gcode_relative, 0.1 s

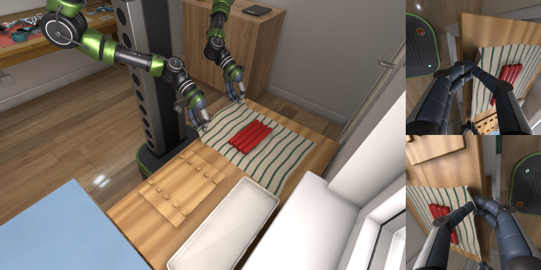R 325 -129 41, 41 -1 -91, -91 2 -41, 0, tips 0 -6 146, 12 7 147, -12 7 147. L 316 101 44, 40 -1 -92, 92 -2 40, 0, tips 0 6 147, 12 -7 148, -12 -6 148. Base. Camera 733 -570 626, -47 51 -72, 72 69 2

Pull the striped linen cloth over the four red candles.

T1 G91 G1 X4.2 Y-1.1 Z8.3 A-0.1 B1.4 C-0.1 S0.2
T1 M100 (index) 0.0 -2.3 0.5
T1 M100 (middle) 0.0 -1.2 0.5
T2 G91 G1 X4.3 Y1.5 Z8.9 A0.1 B0.9 C0.0 S0.3
T2 M100 (thumb) 0.0 -8.0 -3.4
T2 M100 (index) 0.0 6.0 -2.3
T2 M100 (middle) 0.0 6.2 -2.4
